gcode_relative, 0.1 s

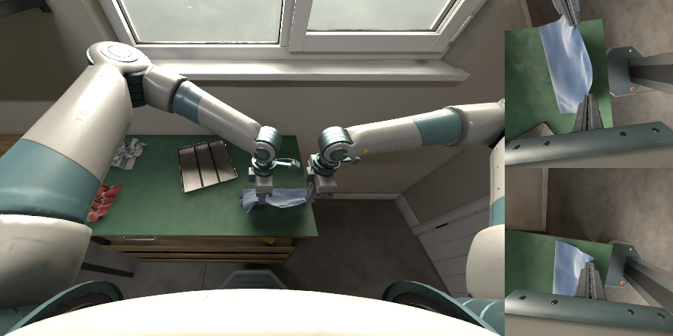R 420 -210 131, -7 0 -100, -100 0 7, 1. L 415 -34 134, -8 0 -100, -100 1 8, 1. Base. Head 0 52. Camera 131 -2 689, 61 0 -79, 0 -100 0

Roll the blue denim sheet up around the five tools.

T1 G91 G1 X-6.1 Y0.1 Z-11.3 A0.0 B0.3 C0.0 S0.0
T2 G91 G1 X-5.7 Y0.0 Z-11.4 A0.0 B0.3 C0.0 S0.0
